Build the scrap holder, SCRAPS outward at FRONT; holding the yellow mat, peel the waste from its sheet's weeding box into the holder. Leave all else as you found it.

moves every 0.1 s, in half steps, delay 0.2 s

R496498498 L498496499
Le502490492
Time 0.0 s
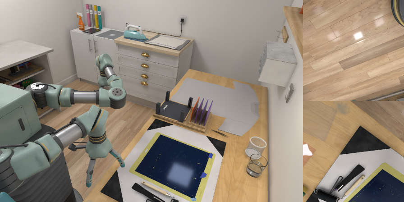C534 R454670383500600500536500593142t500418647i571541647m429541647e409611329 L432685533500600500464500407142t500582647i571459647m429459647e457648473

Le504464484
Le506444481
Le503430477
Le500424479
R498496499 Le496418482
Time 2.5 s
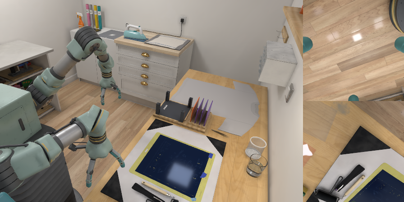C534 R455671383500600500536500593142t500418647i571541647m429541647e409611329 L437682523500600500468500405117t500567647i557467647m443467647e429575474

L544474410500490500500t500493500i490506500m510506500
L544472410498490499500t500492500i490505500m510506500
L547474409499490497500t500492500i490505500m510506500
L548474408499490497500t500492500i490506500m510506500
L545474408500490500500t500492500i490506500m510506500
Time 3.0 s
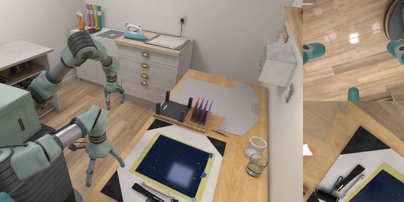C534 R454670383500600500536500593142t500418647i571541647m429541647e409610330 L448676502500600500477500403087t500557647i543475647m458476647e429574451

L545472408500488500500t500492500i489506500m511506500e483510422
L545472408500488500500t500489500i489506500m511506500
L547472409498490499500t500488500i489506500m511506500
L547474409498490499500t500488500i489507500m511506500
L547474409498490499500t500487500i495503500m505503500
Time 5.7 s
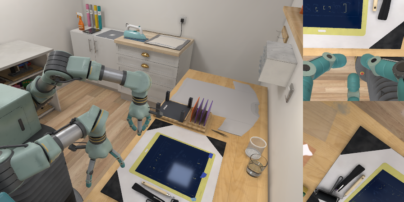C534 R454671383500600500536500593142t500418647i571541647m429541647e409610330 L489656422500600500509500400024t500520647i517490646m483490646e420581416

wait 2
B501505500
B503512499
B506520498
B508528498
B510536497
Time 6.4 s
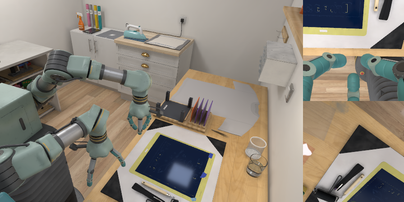C534 R456670385500600501536499593142t500418647i571541647m429541647e410610331 L490655424500600501508500400024t500520647i517490646m483490646e421581417

B511543496
B513549496
B515554496
B516559495
B517563495
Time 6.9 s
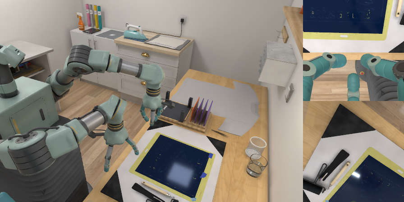C534 R469670402500600500537500593142t500418647i571541647m429541647e421610348 L504655441500600500507500400024t500520647i517490646m483490646e433581433

B518566495
B519568495
B519569494
B519568494
B518567495
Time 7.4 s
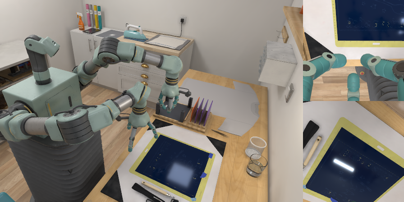C534 R491671429500600500539500592142t500418647i571541647m429541647e441610374 L527656467500600500505500400024t500520647i517490646m483490646e455581460

B518566495
B517563495
B516559495
B515555496
B513550496
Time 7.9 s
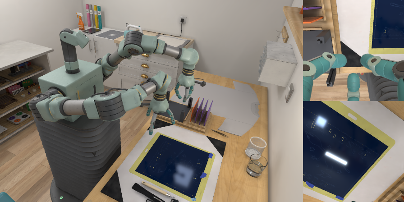C534 R513671456500600500541500591142t500418647i571541647m429541647e463610402 L550656493500600500503500400024t500520647i517490646m483490646e478581487

B512543496
B510536497
B508529498
B505521498
B503513499
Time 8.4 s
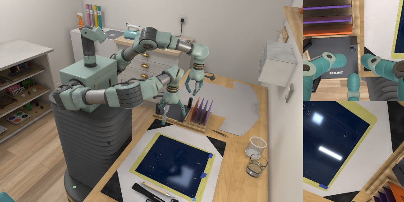C534 R529671473500600500542500591142t500418647i571541647m429541647e478610421 L565656510500600500502500400024t500520647i517490646m483490646e494581506

hold
hold
hold
hold
hold
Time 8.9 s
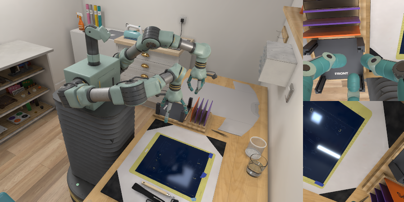C534 R531670476500600500543500590142t500418647i571541647m429541647e482610426 L568655513500600500502500400024t500520647i517490646m483490646e498581511

hold
hold
hold
hold
R483506486500496500500t500508500i493496500m507496500 L508506502500488500500e519522494
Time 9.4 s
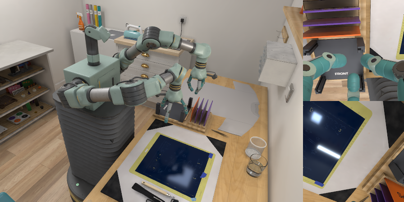C534 R531671477500600500543500591142t500418647i571541647m429541647e482610426 L568656513500600500502500400024t500520647i517490646m483490646e498581511

R465516472500490500500t500512500i490494500m510494500 L522516505500472500500e533536490
R447526455500484500500t500511500i490494500m510494500 L540530506500454500500
R436530447500480500500t500508499i491495499m509495499 L551538507500440500500
R427534442500478500500t500506500i491495500m509495500 L559542509500434500500e565572506
R425536441500478500500t500505500i492495500m508495500 L560544512500430500500e564578507
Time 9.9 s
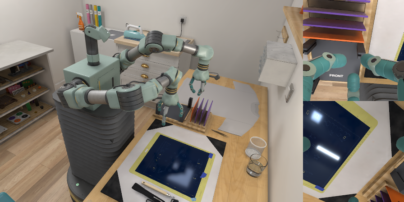C534 R525674471500600500536500593123t500430647i560535647m440535647e479612420 L573659514500600500521500402024t500520647i517490646m483490646e502585510

R425536441500478500500t500506500i496498500m504498500 L561544510501430498500e565582510
R428534440500478500500t500507500i497498500m503498500 L560544512499430497500e563580518
R430534444500480500500t500505501i489494500m511494500 L558542511499434497500e560576528
R433532448499480502500t500499500i499499500m501499500 L551538512498440499500e557582529
R433532448499480502500t500499500i498499500m503499500 L535526507498458499500e541568517
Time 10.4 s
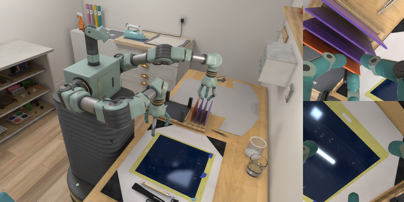C534 R508683458501600500519499598102t500440647i551529647m449529647e469619402 L588670516500600500569500428024t500520647i517490646m483490646e516601512

R431532447499480502500t500501500i504502500m496502500 L516514504500478500500e521546507
R446524457500484500500t500503500 Le509522505
R469512477
hold
hold
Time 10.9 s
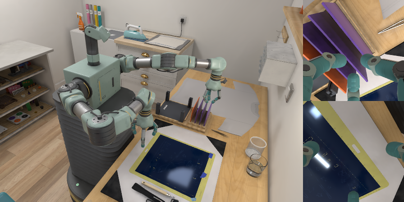C534 R494690447500600500505500600099t500442647i549528647m451528647e456626389 L594675517500600500585500447024t500520647i517490646m483490646e523612515

hold
L496498503
hold
hold
R496496503
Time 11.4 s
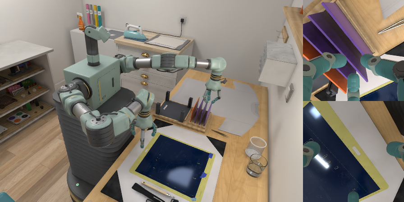C534 R494690446500600500505500600099t500442647i550528647m450529647e455627388 L594675517500600500584500446024t500520647i517490646m483490646e523613515

hold
hold
R497496501
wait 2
L499506502499498497500e505502507
R499498502 Le505500507
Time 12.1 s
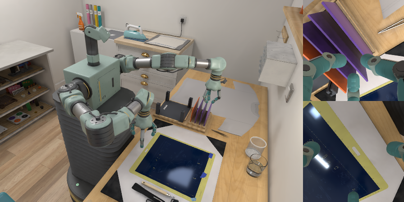C534 R493690446500600500505500600099t500442647i550528647m450529647e455627388 L594675517500600500584500446024t500520647i517490646m483490646e523613515

L499504502
hold
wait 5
L494498503
hold
hold
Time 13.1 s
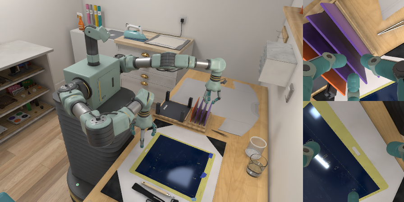C534 R493690446500600500505500600099t500442647i550528647m450529647e455627388 L595676517501600500585499447024t500520647i517490646m483490646e523612515

hold
L497496501
R499492502 L497492501
R499482502e502490501 L497482501e507492508
R497470501e502476501 L496470503e507478508
R497456501e502464501 L496456503e508466507
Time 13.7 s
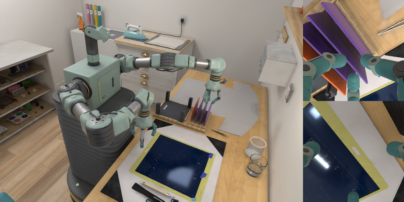C534 R493690446500600500505500600099t500442647i550528647m450529647e455626388 L594676517501600500585499447024t500520647i517490646m483490646e523612515

R497448501e502456501 L496448503e508462507
R499440502e502450501 L496442503e507458508
R499444502e502452501 L497446501e507460508
R499450502e502456501 L496450503e507462508
R497456501e502460501 L496456503e508466507
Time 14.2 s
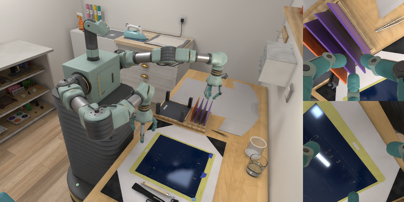C534 R494680446500600500505500600099t500442647i550528647m450529647e455617388 L594666517501600500585499447024t500520647i517490646m483490646e523602515

R497458501e502462501 L496456503e506466506
R497456501e502462501 L496456503e506466506
R499456502e502462501 L497456501e506466506
R499454502e504462502 L497456501e508464507
R499452502e502458501 L496452503e508462507
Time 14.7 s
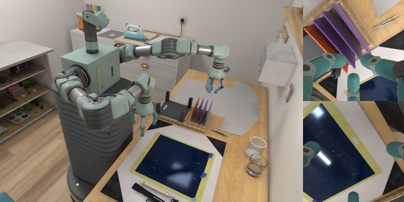C534 R493670446500600500505500600099t500442647i550528647m450529647e455607388 L594655517501600500585499447024t500520647i517490646m483490646e523592515

R497452501e502458501 L496452503e506462506
R497450501e502458501 L496450503e506462506
R497452501e502460501 L496454500e506462506
R498456504e504462502 L495456502e506464506
R498458504e504464502 L496458503e506466506
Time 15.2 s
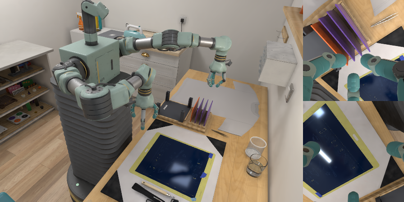C534 R494659446500600500505500600099t500442647i550528647m450529647e455596388 L594645517501600500585499447024t500520647i517490646m483490646e523582515

R499454502e502460501 L496454503e508464507
R497452501e502458501 L496454503e508464507
R497454501e502458501 L496454503e508464507
R497452501e502458501 L496452503e508464507
R497452501e502458501 L495452502e508462507
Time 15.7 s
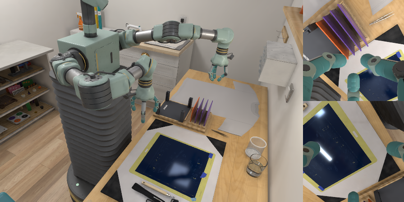C534 R494649446500600500505500600099t500442647i550528647m450529647e455586388 L594635517501600500585499447024t500520647i517490646m483490646e523572515

R499456502e503464499 L496456500e508464507
R499468502e504472500 L497468501e508470502
R499480502 L496480503
L496492503
hold
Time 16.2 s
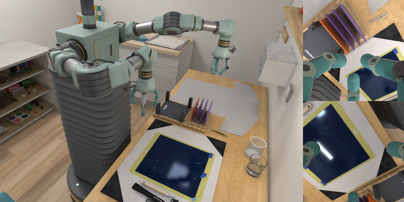C534 R494639446500600500505500600099t500442647i550528647m450529647e455576388 L594625517501600500585499447024t500520647i517490646m483490646e523561515

hold
hold
hold
hold
hold
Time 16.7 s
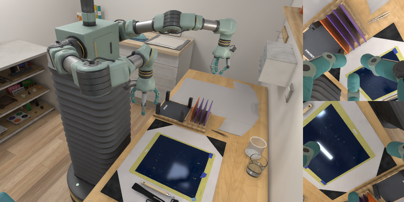C534 R494639446500600500505500600099t500442647i550528647m450529647e455575388 L594625517501600500585499447024t500520647i517490646m483490646e523560514

L498496504500502500500
L499496506500506500500
L501498510498512499500e512514511
L504498514496518498500e513520509
L507496517496524498500e517526511
L507496520495530497500e517526514
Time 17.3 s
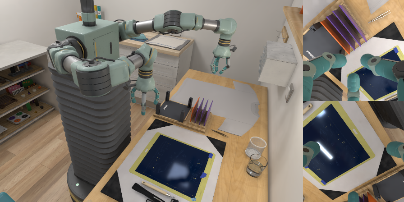C534 R494639446500600500505500600099t500442647i550528647m450529647e455575388 L595624517501600499583499444024t500520647i517490646m483490646e523561515

L510494519495536497500e518530517
L512494520494544494500e518532517
L513492518497550494500e520534518
L516492518496556491500e519534519
L515490515497564489500e520540518
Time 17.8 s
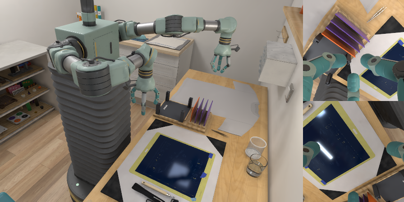C534 R494639446500600500505500600099t500442647i550528647m450529647e455575388 L598624521502600495567495426024t500520647i517490646m483490646e526565516

L516492513499570488500e519540519
L514492508500578487500e519542519
L512494504502584488500e518542521
L509496500505590487500e517542518
L507498495507594488500e515542522
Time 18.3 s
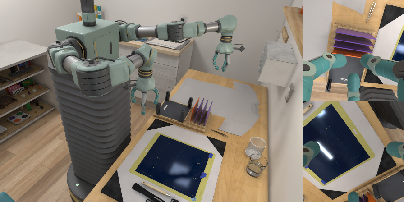C534 R494639446500600500505500600099t500442647i550528647m450529647e455575388 L603623524507599491520490403024t500520647i517490646m483490646e529573518

L504502488508600489500e512540520
L499508486510602490500e515542519
L494514481511606492500e508544518
L491520479515606494500e511542517
Re502504501 L486524479515606497500e508540518
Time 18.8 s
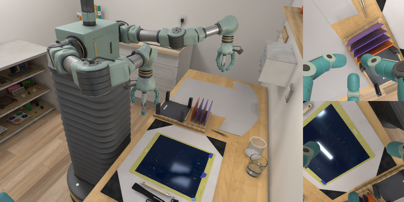C534 R494639446500600500505500600099t500442647i550528647m450529647e455575388 L605623522509599491447497415024t500520647i517490646m483490646e531583521

Re502502501 L483528477513604500500e507538517
L480534478512602502500e507538517
L476536480511598506500e507532517
L475540484511592508500e504532518
L474538486511586508500e506528515
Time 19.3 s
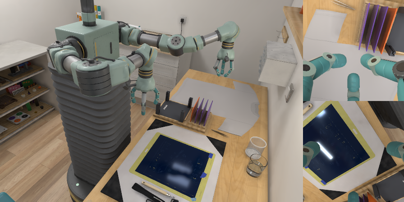C534 R494639446500600500505500600099t500442647i550528647m450529647e455575388 L603629517505600496402505483024t500520647i517490646m483490646e532593522

L474538486509580509500e502526513
L474534488508570511500e501520512
L474532493506562510500e502518508
L475528496506552510500e501516510
L480520496503542506500
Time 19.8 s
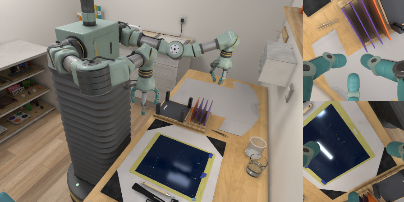C534 R494639446500600500505500600099t500442647i550528647m450529647e455575388 L598639514498600504413497549024t500520647i517490646m483490646e532600524

L483516498503530506500
L487510500502520505500
L488502501501510503500
hold
hold
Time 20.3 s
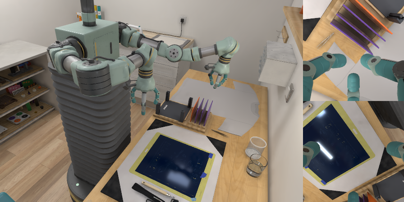C534 R494639446500600500505500600099t500442647i550528647m450529647e455575388 L595645512494599509433489573024t500520647i517490646m483490646e532604524

hold
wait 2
L491496504
L489496503
L489496503
hold
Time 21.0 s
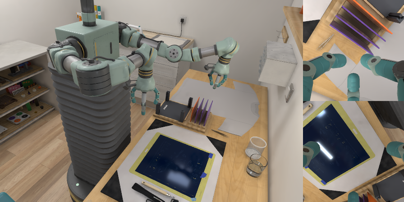C534 R494639446500600500505500600099t500442647i550528647m450529647e455575388 L594645512494599509434489574024t500520647i517490646m483490646e532604524

hold
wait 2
L495494502498504499500
L497490501499508497500
L503486499497514496500
L506482497497520494500
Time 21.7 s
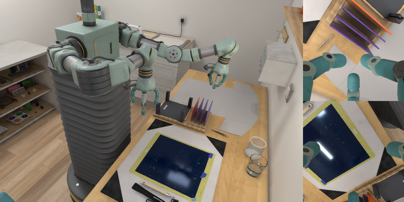C534 R494639446500600500505500600099t500442647i550528647m450529647e455575388 L594645513494599509434489575024t500520647i517490646m483490646e531605523

L509478496496526491500
L511476492496534491500e509490521
L514472492497540489500e514486524
L516470491497546489500e512482525
L517470486498552487500e511484522
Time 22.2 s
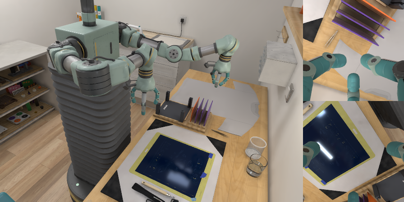C534 R494639446500600500505500600099t500442647i550528647m450529647e455575388 L597642511499600507445494583024t500520647i517490646m483490646e532604525

L516470484498558487500e510484524
L514472483500564487500e511486522
L511474483502568488500e510486524
L510480482504572488500e510486528
L507486483507574490500e507486529
